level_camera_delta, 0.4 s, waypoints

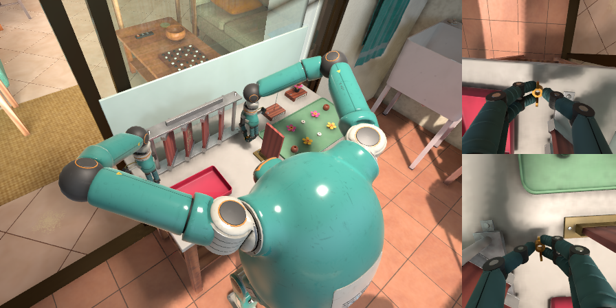R 115 867 828, 1 100 -2, 61 -3 -79, 7, tips 0 -14 145, 12 9 147, -12 11 147. L -267 872 584, 2 100 -2, -61 3 79, 7, tips 0 13 145, 12 -12 146, -12 -11 146. Base. Camera 1746, 4 77 64, 100 -5 0

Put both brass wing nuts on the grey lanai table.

R501536500500500500493t500508497i500495498m500492497 L500533499500500501493t500494498i500506497m500505498 B500500500
